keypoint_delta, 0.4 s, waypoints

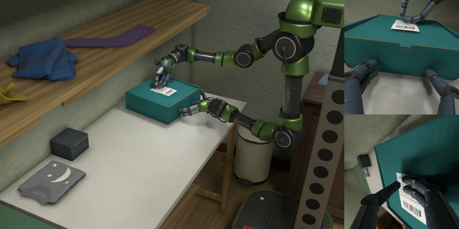R -48 926 1934, -42 72 -55, 43 69 58, 3, tips 0 -11 146, 12 9 146, -12 9 146. L 110 998 1829, -76 42 49, 54 0 84, 100, tips 0 59 145, 12 -58 146, -12 -58 146. Base. Camera 1040, 1 49 87, 100 -3 0

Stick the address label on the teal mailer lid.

R520504485503496492507503499t500500500i500509503m500501500 L500500500502500505497501497t500500500i500500500m500500500 B500500500
